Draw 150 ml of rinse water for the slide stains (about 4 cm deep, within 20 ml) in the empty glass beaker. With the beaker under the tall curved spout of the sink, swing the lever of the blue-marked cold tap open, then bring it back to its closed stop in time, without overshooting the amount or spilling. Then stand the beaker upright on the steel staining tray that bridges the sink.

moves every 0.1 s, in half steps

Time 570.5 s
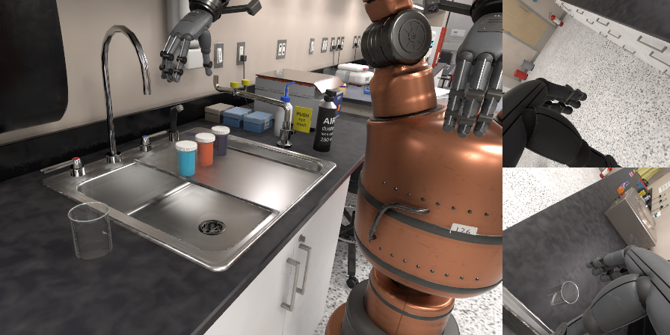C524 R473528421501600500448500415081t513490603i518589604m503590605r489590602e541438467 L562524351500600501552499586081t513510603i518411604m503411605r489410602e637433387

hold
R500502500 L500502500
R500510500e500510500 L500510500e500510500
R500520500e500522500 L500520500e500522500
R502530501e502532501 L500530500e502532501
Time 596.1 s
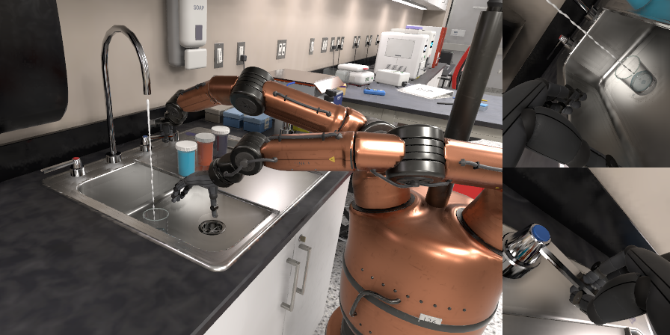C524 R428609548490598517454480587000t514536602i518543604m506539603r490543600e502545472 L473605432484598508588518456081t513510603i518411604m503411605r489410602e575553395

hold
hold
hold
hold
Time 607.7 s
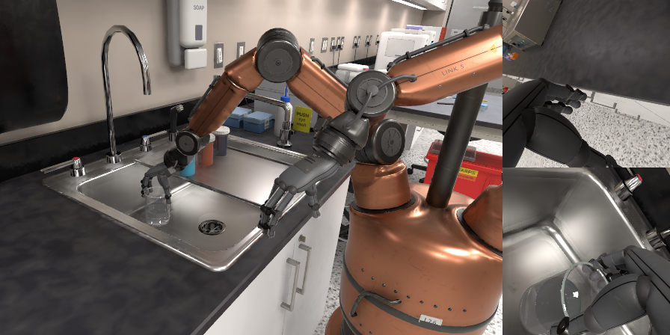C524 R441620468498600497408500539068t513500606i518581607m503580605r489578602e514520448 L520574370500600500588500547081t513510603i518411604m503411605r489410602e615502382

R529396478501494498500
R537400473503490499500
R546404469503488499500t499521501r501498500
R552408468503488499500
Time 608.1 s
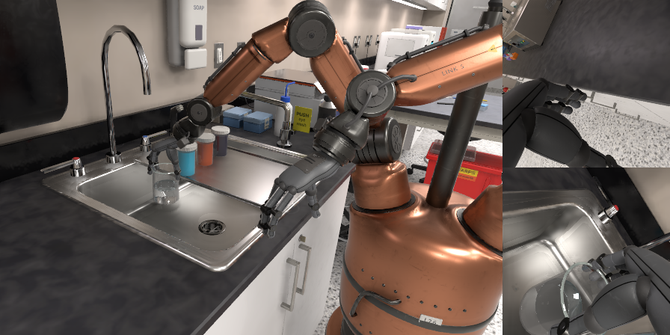C524 R449599462499600498405500532068t512500606i518582607m503579605r490578602e529505444 L520574370500600500588500547081t513510603i518411604m503411605r489410602e615502382

R553416473503486499500
R554424483503486499500
R558438500501486498500i498488501r500496501
R561452518501486498500e569466529
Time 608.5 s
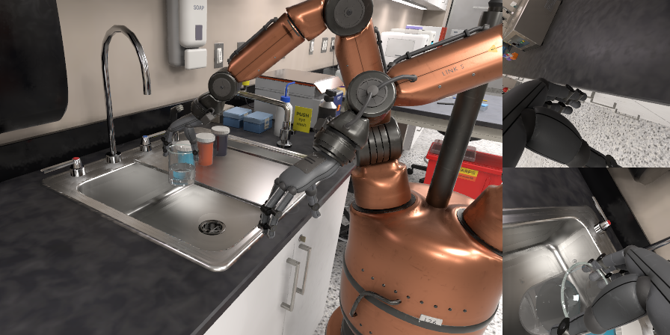C524 R459585459499600499403499524068t512500606i518581607m503579605r490578602e546494446 L520574370500600500588500547081t513510603i518411604m503411605r489410602e615502382

R563464528503486499500e563472531
R562476537503486499500e556476538
R562488548501486498500e551482547
R559496554501488498500e544488540
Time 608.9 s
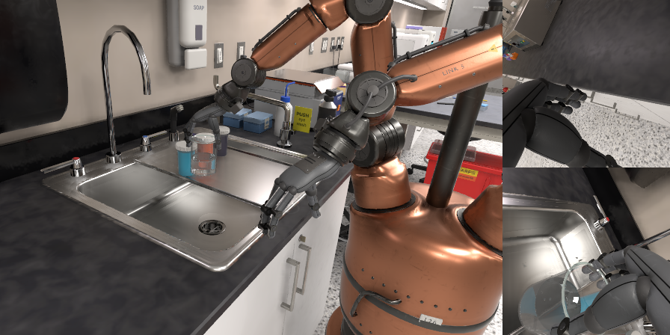C524 R474581469500600500401500512067t512500606i517579606m503579605r489577603e559489455 L520574370500600500588500547081t513510603i518411604m503411605r489410602e615502382

R548500545500490500500e529494510
R537498536500492500500e514498480
R530498532500494500500e505500468
R528500531500494500500e501502468
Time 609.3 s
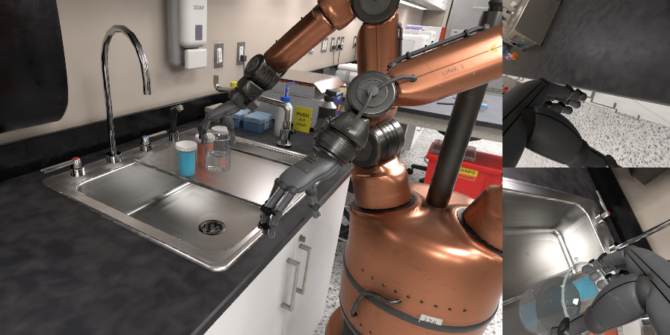C524 R481581475500600499400500508067t512500606i517579606m503579605r489577603e563488454 L520574370500600500588500547081t513510603i518411604m503411605r489410602e615502382

R528504531502494501500i500492501m501489500r500497500e495504474
R528522528502494501500e487504495
R523540523500494500500e478504517
R515548514e473506530
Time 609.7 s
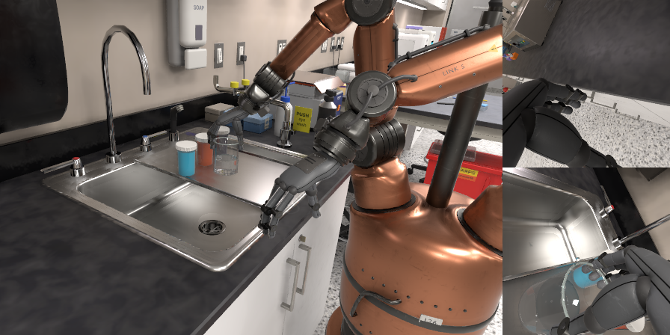C524 R487587481500600499400500503067t512500606i518579606m504580606r489578603e560489453 L520574370500600500588500547081t513510603i518411604m503411605r489410602e615502382

R506544506e474506529
R502526501e483504518
R500508500
hold
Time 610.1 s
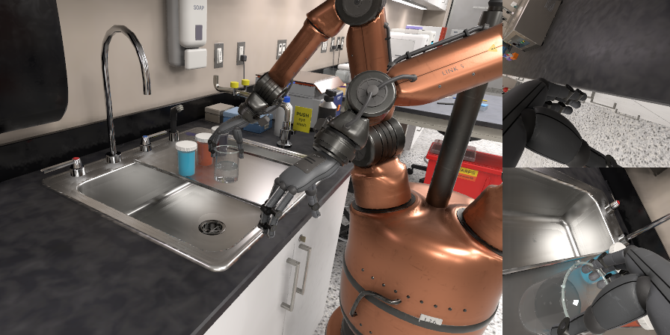C524 R488592482500600500400500503067t512500606i518579606m504580606r489578603e556490457 L520574370500600500588500547081t513510603i518411604m503411605r489410602e615502383

hold
hold
R501502498
R503508499
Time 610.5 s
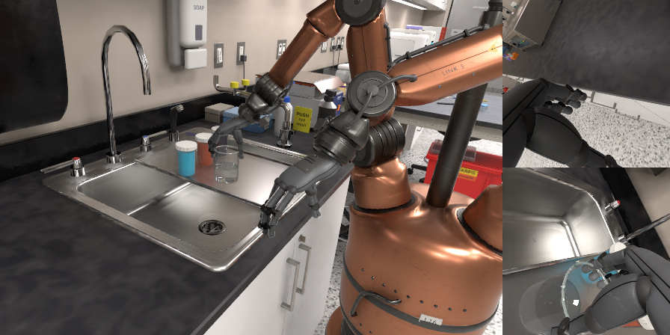C524 R488593482500600500400500503067t512500606i518579606m504580606r489578603e556490457 L520574370500600500588500547081t513510603i518411604m503411605r489410602e615502383

R502510501t500520501i499492501e490504501
R500510500e488504497
R500510500e488504500
R502510501e491504504
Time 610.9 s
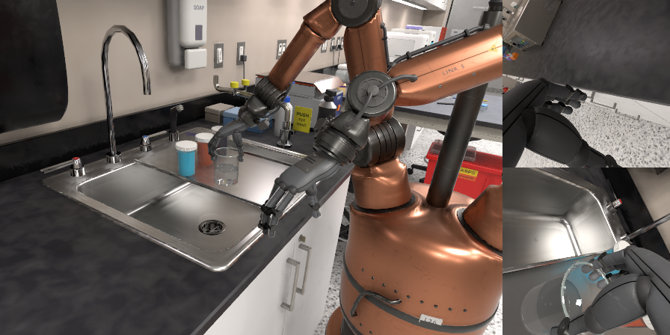C524 R488594482500600500400500503067t512500606i518580606m504580606r489578602e554490457 L520574370500600500588500547081t513510603i518411604m503411605r489410602e615502383

R502496501e503500499
hold
hold
hold
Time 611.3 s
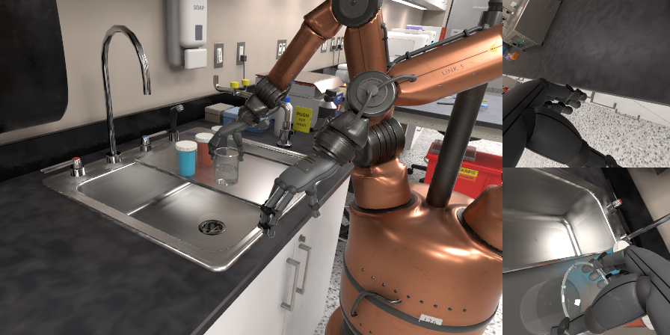C524 R488594482500600500400500503067t512500606i518580606m504580606r489578602e555490457 L520574370500600500588500547081t513510603i518411604m503411605r489410602e615502383

hold
hold
Rt500509501i499496501m500494500r500498500
Rt500501500i500499500m500499500r500500501
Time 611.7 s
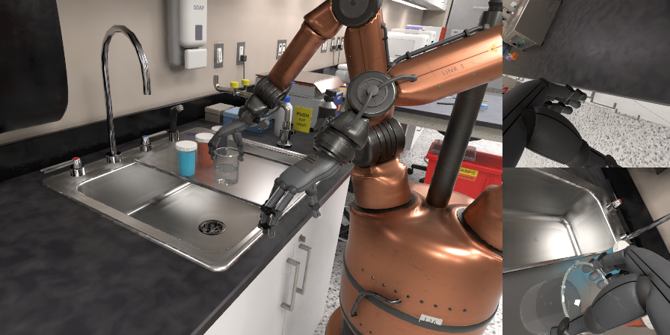C524 R488594482500600500400500503068t512499606i518580606m503580606r489578602e555490457 L520574370500600500588500547081t513510603i518411604m503411605r489410602e615502383

Rt500498500i500502500m500502500r500502500
Rt500497500i500504500m500505500r500505500
Rt500496499i500505499m500509500r500509500
Rt500495499i500504499m500508500r500508500
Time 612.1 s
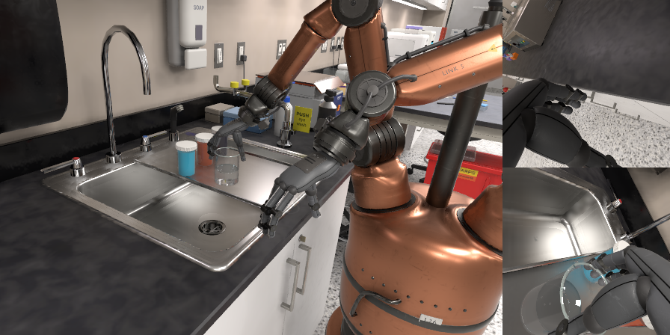C524 R488594482500600500400500503080t512494604i518586605m503587606r489585603e555490457 L520574370500600500588500547081t513510603i518411604m503411605r489410602e615502383

Rt500494498i500504498r500507499
Ri500504498m500501499
Rt500498499i500502499
hold
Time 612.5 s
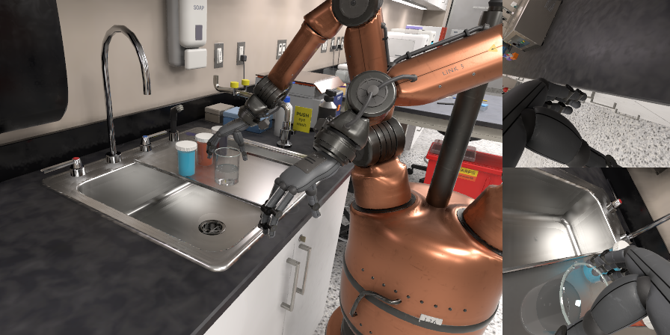C524 R488594482500600500400500503081t512489603i518589604m503589605r489590602e555490457 L520574370500600500588500547081t513510603i518411604m503411605r489410602e615502383

hold
hold
hold
hold
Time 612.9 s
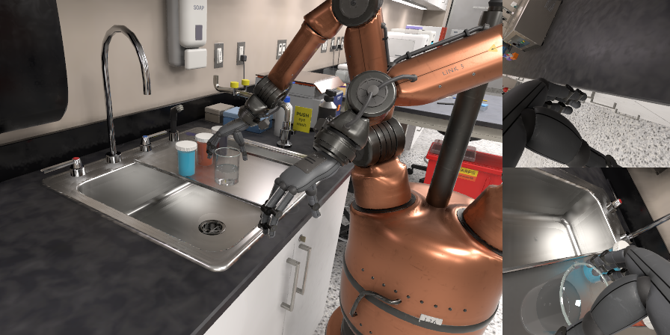C524 R488594482500600500400500503081t512489603i518589604m503589605r489590602e555490457 L520574370500600500588500547081t513510603i518411604m503411605r489410602e615502383

hold
hold
R500490500
R500470500e509498461
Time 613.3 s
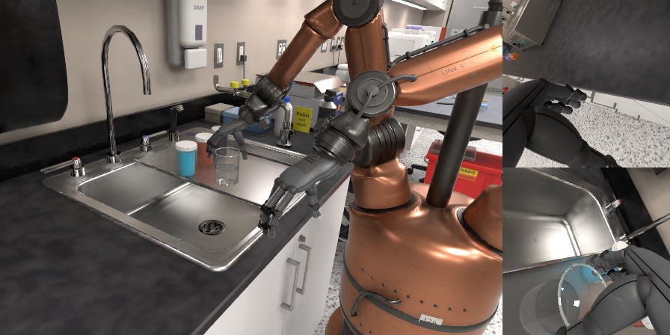C524 R488593482500600500400500503081t512489603i518589604m503589605r489590602e555490456 L520574370500600500588500547081t513510603i518411604m503411605r489410602e615502383

R499446497e512502428
R497426494e511510402
R489426475e507520390
R474440445e505526401
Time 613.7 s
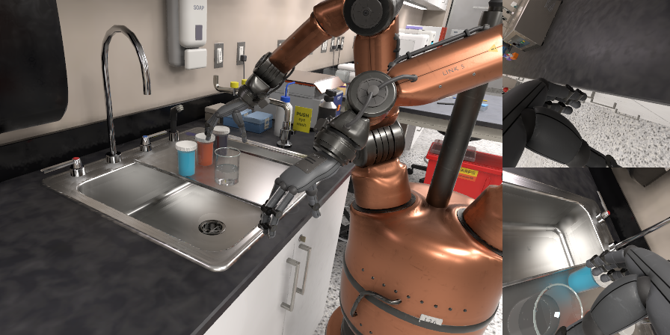C524 R486578478500600500400500503081t512489603i518589604m503589605r489590602e557492437 L520574370500600500588500547081t513510603i518411604m503411605r489410602e615502383

R464456427
R460466425
R466474436500500500500
R473480451
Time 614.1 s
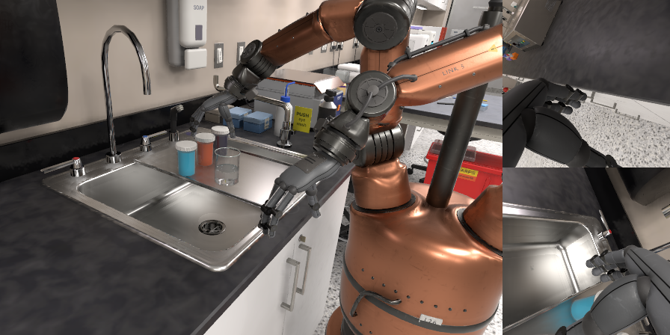C524 R478572463500600500400500503081t512489603i518589604m503589605r489590602e559497423 L520574370500600500588500547081t513510603i518411604m503411605r489410602e615502383

R483486469
R494494487
hold
hold
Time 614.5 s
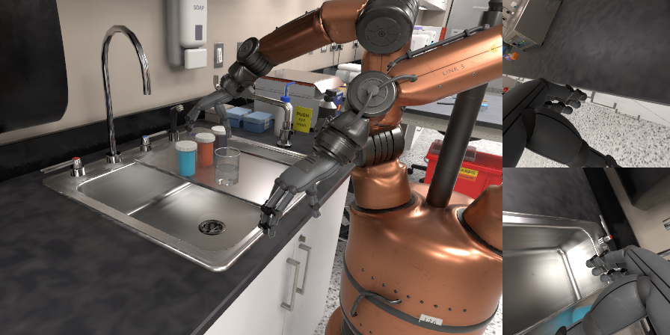C524 R477570461500600500400500503081t512489603i518589604m503589605r489590602e559498420 L520574370500600500588500547081t513510603i518411604m503411605r489410602e615502383

hold
hold
hold
hold
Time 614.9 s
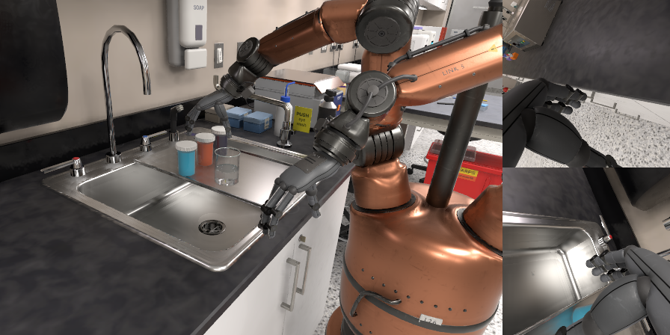C524 R477570461500600500400500503081t512489603i518589604m503589605r489590602e559498421 L520574370500600500588500547081t513510603i518411604m503411605r489410602e615502382

hold
hold
hold
hold
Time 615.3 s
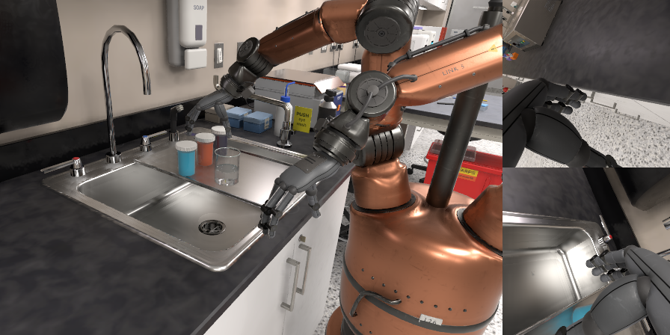C524 R477570461500600500400500503081t512489603i518589604m503589605r489590602e559498421 L520574370500600500588500547081t513510603i518411604m503411605r489410602e615502382

hold
hold
hold
hold
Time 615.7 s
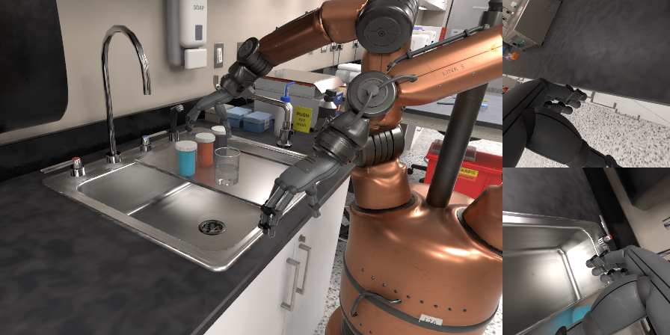C524 R477570461500600500400500503081t512489603i518589604m503589605r489590602e559498421 L520574370500600500588500547081t513510603i518411604m503411605r489410602e615502382

hold
hold
hold
hold
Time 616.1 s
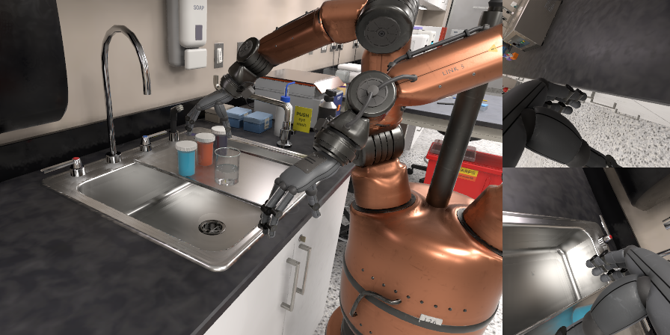C524 R477570461500600500400500503081t512489603i518589604m503589605r489590602e559498421 L520574370500600500588500547081t513510603i518411604m503411605r489410602e615502382

hold
hold
hold
hold
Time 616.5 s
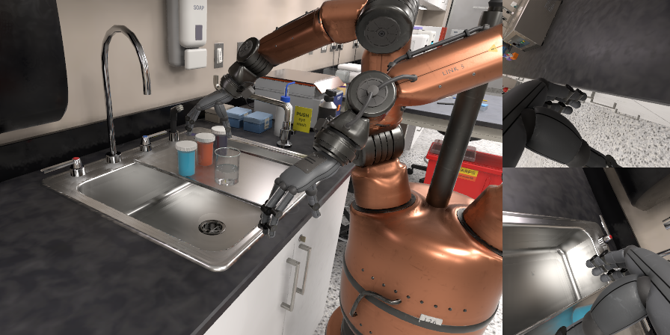C524 R477570461500600500400500503081t512489603i518589604m503589605r489590602e559498421 L520574370500600500588500547081t513510603i518411604m503411605r489410602e615502382

done
